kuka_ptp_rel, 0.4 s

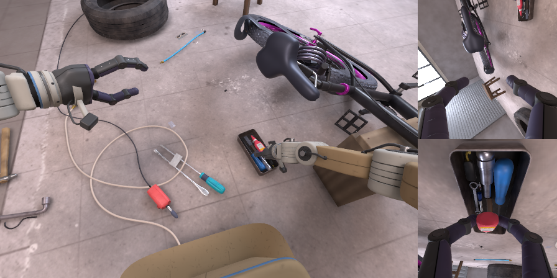R joints 52 32 -69 53 -9 -22 -22, 521 -352 82, 49 -1 -87, -10 99 -7, 27, tips 0 -22 146, 0 22 147. L joints 73 25 -28 100 -67 -13 45, 571 44 541, 37 -83 -42, 10 49 -87, 60, tips 0 39 146, 0 -37 147. Torso joints 13. Camera 210 -19 851, 48 -14 -86, -27 -96 0

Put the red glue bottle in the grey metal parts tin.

R: PTP_REL {A1 0.84, A2 -6.89, A3 -0.94, A4 -14.65, A5 2.22, A6 7.76, A7 -1.99}
R: GRIP(12.8)
L: GRIP(59.9)
